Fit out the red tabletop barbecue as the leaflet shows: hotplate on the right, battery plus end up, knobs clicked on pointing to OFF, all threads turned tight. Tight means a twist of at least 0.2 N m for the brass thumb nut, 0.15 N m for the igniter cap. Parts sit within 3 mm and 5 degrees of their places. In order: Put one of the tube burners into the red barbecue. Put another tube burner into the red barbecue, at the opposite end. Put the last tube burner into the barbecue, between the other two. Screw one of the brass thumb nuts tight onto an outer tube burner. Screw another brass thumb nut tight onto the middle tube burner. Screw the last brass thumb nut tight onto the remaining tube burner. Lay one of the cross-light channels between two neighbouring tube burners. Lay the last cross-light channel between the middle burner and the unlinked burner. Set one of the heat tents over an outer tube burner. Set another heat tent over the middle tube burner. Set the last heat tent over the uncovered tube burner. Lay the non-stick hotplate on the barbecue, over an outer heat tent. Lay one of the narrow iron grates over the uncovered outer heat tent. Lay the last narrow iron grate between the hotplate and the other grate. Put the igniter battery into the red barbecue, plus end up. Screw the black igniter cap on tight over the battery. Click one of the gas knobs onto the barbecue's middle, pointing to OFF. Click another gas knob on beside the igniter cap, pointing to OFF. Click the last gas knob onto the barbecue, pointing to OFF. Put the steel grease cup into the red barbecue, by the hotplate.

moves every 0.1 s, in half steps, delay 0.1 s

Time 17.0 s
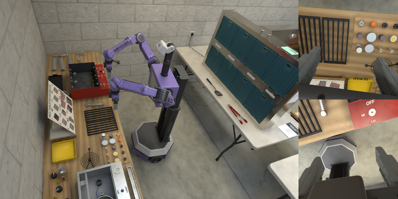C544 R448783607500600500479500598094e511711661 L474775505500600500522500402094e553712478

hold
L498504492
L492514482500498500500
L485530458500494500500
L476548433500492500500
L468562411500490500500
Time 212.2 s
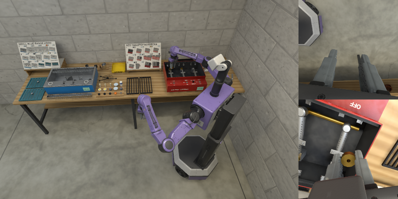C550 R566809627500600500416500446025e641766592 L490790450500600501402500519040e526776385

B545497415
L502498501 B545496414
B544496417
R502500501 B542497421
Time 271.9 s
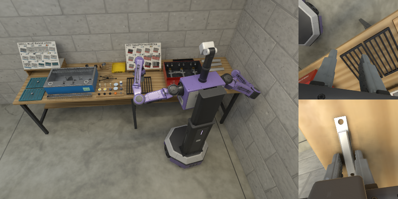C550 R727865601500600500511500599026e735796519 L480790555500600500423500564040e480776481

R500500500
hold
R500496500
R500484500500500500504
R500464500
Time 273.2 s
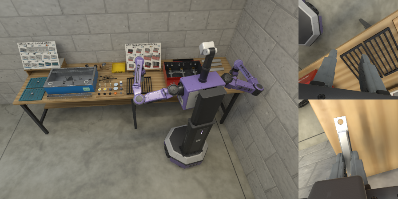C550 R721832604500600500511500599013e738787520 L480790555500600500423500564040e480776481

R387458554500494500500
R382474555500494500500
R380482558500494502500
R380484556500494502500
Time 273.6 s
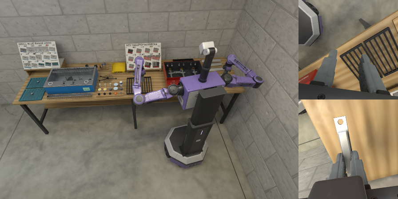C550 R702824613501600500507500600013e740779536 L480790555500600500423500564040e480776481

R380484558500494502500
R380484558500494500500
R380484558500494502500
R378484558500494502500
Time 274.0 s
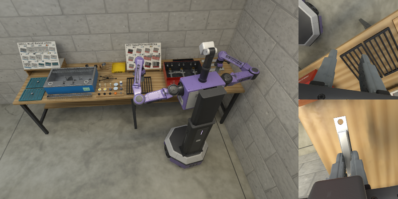C550 R682822622501600499504501600013e737772557 L480790555500600500423500564040e480776481

R380484558502494501500
R380484558502494501500
R380484558502494501500
R378484558502494501500
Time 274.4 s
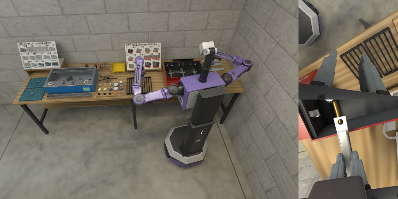C550 R661819632501600499500501600013e727765577 L480790555500600500423500564040e480776481

R378484558502494501500
R380486558502494501500
R382498557500494502500e396490570
R389514553500494502500e396502562
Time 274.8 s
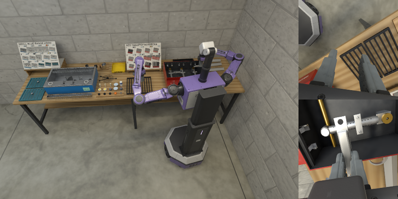C550 R640817642501600499496501600013e711759592 L480790555500600500423500564040e480776481

R416540543e419520546
R447558529502496501500
R477556514
R495540505
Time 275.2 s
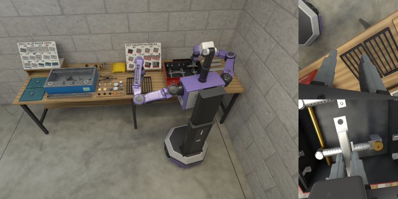C550 R626824648500600499494501600013e695760601 L480790555500600500423500564040e480776481

R500520502
hold
hold
hold
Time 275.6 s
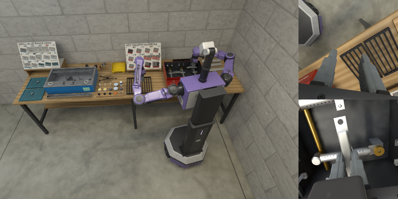C550 R625827649500600499493501600013e694763602 L480790555500600500423500564040e480776481

hold
R496514499
R485532499
R475558498500500498500
R470570497e472534513
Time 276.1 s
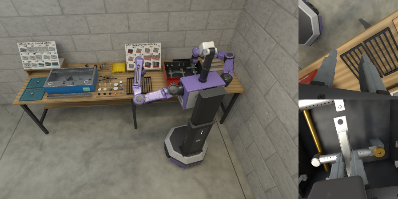C550 R625829649500600499493501600013e693763602 L480790555500600500423500564040e480776481

R477566497
R487550499
R498532499
R502522500
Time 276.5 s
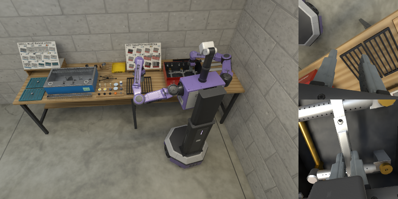C550 R620841648501600499493501600013e689768604 L480790555500600500423500564040e480776481

R502514500
hold
hold
hold
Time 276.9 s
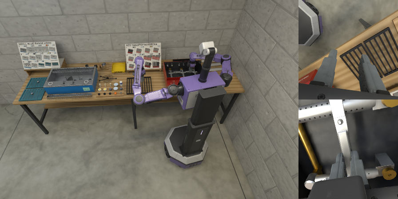C550 R620844648500600499493501600013e689770604 L480790555500600500423500564040e480776481

R502500501500500500540
R502500501500500500540
R502500501500500500540
R500500500500500500520
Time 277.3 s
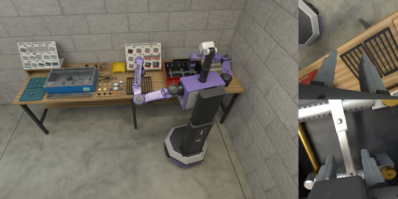C550 R621844648500600499493501600053e689770604 L480790555500600500423500564040e480776481

hold
hold
R500496498
R500484500
R502466500500498500500
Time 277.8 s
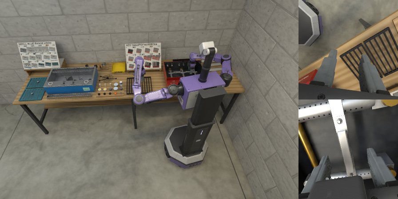C550 R621844648500600499493501600066e689770604 L480790555500600500423500564040e480776481

R511434502500496500500
R525408500500492500500e530464487
R550396502500486500500e543464481
R573402503500480500500e561470471
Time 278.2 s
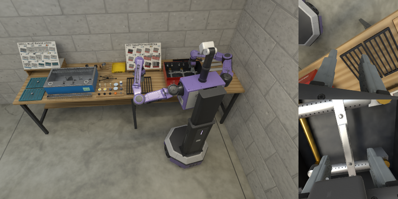C550 R622834649500600500491500600066e691765603 L480790555500600500423500564040e480776481

R596416506500474500500e570476465
R609426507500470500500e573482460
R615434507500468498500e574492456
R617438507500466498500
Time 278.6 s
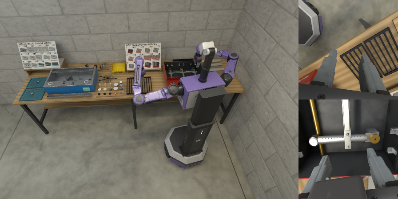C550 R636819649500600500478500597066e703761598 L480790555500600500423500564040e480776481

R617438507500466498500
R619438506498466500500
R618438505498466500500
R616440505500468500500
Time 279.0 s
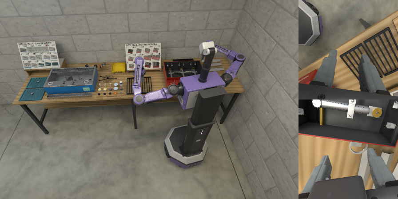C550 R656808651500600500459500591066e714760590 L480790555500600500423500564040e480776481

R604448506500470498500
R588458506500476498500e525506475
R559480504500484498500
R532500503500492498500
